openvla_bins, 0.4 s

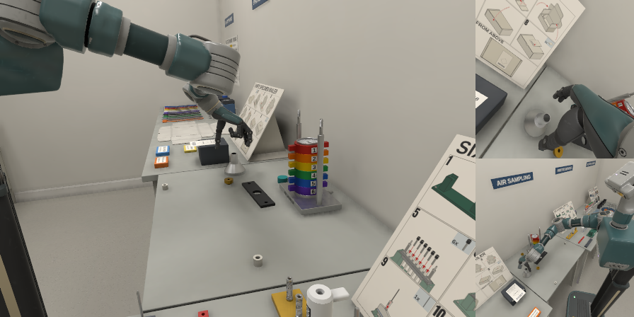R -18 -51 1071, 5 95 31, 98 -11 16, 89, tips 15 -5 125, 24 98 126, 6 99 126, -10 40 66, -22 39 59. Base. Camera 388, -5 -95 -31

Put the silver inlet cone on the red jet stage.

129 131 129 128 128 128 218 128 133 128 128 124 128 128 123 128 128 128 128 128 128 128 128 128 128
